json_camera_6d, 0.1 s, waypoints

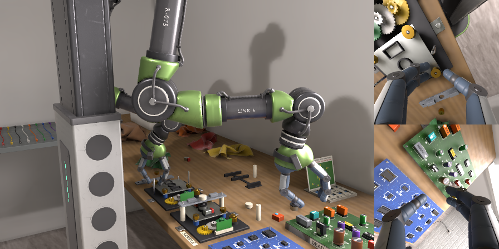R 302 180 907, 43 89 19, 90 -39 -18, 37, tips 0 -28 145, 12 27 146, -12 26 146. L -117 199 1330, 2 97 22, -99 -1 15, 25, tips 0 21 145, 12 -21 147, -12 -21 147. Base. Camera 1330, -2 -97 -22
{"right": {"position": [0.302, 0.180, 0.907], "rotation": [0.082, -0.246, 0.966, 0.901, -0.395, -0.177], "gripper": 0.037, "thumb": [0.000, -0.028, 0.145], "index": [0.012, 0.027, 0.146], "middle": [-0.012, 0.026, 0.146]}, "left": {"position": [-0.117, 0.199, 1.330], "rotation": [-0.145, 0.223, -0.964, -0.989, -0.009, 0.146], "gripper": 0.025, "thumb": [0.000, 0.021, 0.145], "index": [0.012, -0.021, 0.147], "middle": [-0.012, -0.021, 0.147]}, "base": [0.000, 0.000, 0.000]}

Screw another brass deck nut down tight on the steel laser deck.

{"right": {"position": [0.302, 0.181, 0.907], "rotation": [0.074, -0.248, 0.966, 0.903, -0.395, -0.171], "gripper": 0.038, "thumb": [0.000, -0.028, 0.145], "index": [0.012, 0.027, 0.147], "middle": [-0.012, 0.027, 0.146]}, "left": {"position": [-0.116, 0.199, 1.329], "rotation": [0.637, 0.162, -0.754, -0.771, 0.157, -0.618], "gripper": 0.026, "thumb": [0.000, 0.022, 0.145], "index": [0.012, -0.020, 0.147], "middle": [-0.012, -0.020, 0.147]}, "base": [0.000, 0.001, 0.000]}
